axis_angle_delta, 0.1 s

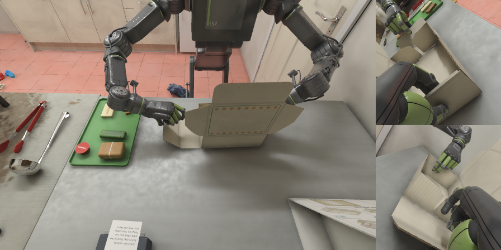R 497 -205 51, 0 41 -91, -2 91 41, 35, tips 15 13 111, 15 82 112, 6 44 74, -10 40 66, -22 39 60. L 473 120 45, 3 -13 -99, 2 99 -13, 1, tips 16 -40 124, 23 -56 124, 6 -55 123, -10 -44 55, -22 -42 50. Base. Camera 952 -154 588, -63 0 -77, -1 100 1

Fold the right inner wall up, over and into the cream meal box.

right position: 0.0 2.2 2.7; rotation: -0.98 0.21 0.00 1.1; gripper: 3.5; thumb: 0.0 0.0 0.0; index: 0.0 0.0 0.0; middle: 0.0 0.0 0.0; ring: 0.0 -0.1 -0.1; little: 0.0 0.0 -0.1
left position: -0.2 0.1 -1.4; rotation: 0.15 0.99 0.08 1.8; gripper: 0.0; thumb: 0.2 -2.3 -1.0; index: -0.1 0.8 -0.3; middle: 0.0 0.7 -0.3; ring: 0.0 0.0 0.1; little: 0.1 0.0 0.1
base: 0.0 0.0 0.0
